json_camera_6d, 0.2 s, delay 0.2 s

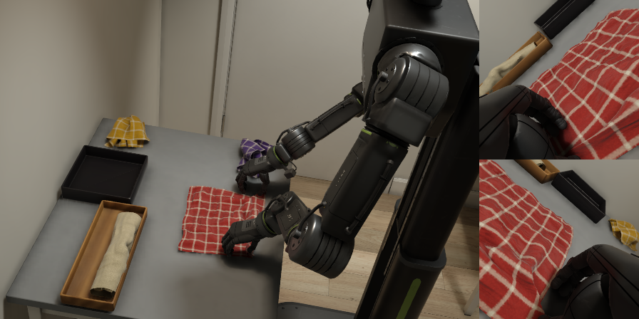R 31 86 1644, -14 80 59, -98 -19 3, 31, tips 13 15 104, 18 59 105, 3 59 105, -10 59 102, -23 61 92. L 1 218 1477, -13 73 67, 98 19 -2, 32, tips 14 -15 104, 17 -59 105, 3 -59 105, -11 -60 102, -23 -61 92. Base. Camera 1111, 11 -77 -63
{"right": {"position": [0.031, 0.086, 1.644], "rotation": [-0.132, 0.571, -0.810, -0.981, -0.190, 0.027], "gripper": 0.031, "thumb": [0.013, 0.015, 0.104], "index": [0.018, 0.059, 0.105], "middle": [0.003, 0.059, 0.105], "ring": [-0.010, 0.059, 0.102], "little": [-0.023, 0.061, 0.092]}, "left": {"position": [0.001, 0.218, 1.477], "rotation": [0.145, -0.654, 0.742, 0.981, 0.192, -0.022], "gripper": 0.032, "thumb": [0.014, -0.015, 0.104], "index": [0.017, -0.059, 0.105], "middle": [0.003, -0.059, 0.105], "ring": [-0.011, -0.060, 0.102], "little": [-0.023, -0.061, 0.092]}, "base": [0.000, 0.000, 0.000]}

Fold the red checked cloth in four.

{"right": {"position": [0.035, 0.084, 1.644], "rotation": [-0.132, 0.572, -0.809, -0.981, -0.190, 0.026], "gripper": 0.044, "thumb": [0.011, 0.007, 0.104], "index": [0.018, 0.062, 0.105], "middle": [0.003, 0.063, 0.105], "ring": [-0.010, 0.062, 0.102], "little": [-0.023, 0.065, 0.092]}, "left": {"position": [0.004, 0.218, 1.474], "rotation": [0.145, -0.652, 0.744, 0.981, 0.193, -0.022], "gripper": 0.044, "thumb": [0.012, -0.006, 0.104], "index": [0.017, -0.062, 0.105], "middle": [0.003, -0.063, 0.105], "ring": [-0.011, -0.063, 0.102], "little": [-0.023, -0.065, 0.092]}, "base": [0.000, 0.000, 0.000]}
